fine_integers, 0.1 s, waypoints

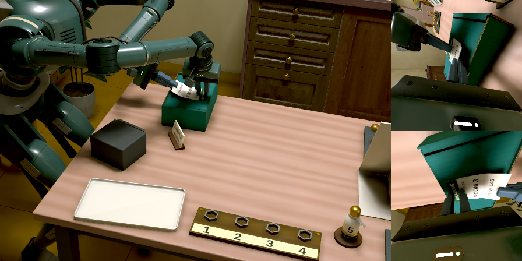R 562 -54 91, 1 35 -94, -100 2 -1, 13. L 466 -47 97, 91 -1 -42, -42 0 -91, 0. Base. Camera 781 -1567 977, -13 82 -56, 98 18 4
56225,-5402,9067,-20000,20479,3536,1286,46614,-4695,9670,-15142,15282,-9764,5,0,0,0

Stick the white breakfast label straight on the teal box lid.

56229,-5406,8466,-20026,20491,3517,1267,44456,-4080,10335,-15182,15344,-9689,1205,6,-27,7
